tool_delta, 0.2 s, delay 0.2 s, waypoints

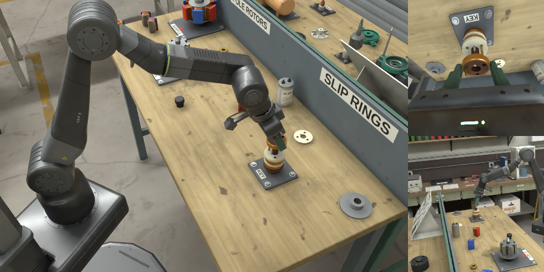R 168 759 740, 38 92 13, -33 0 94, 56. Camera 903, -3 71 71, 100 4 0

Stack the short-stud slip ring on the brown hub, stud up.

R511500523500500500493
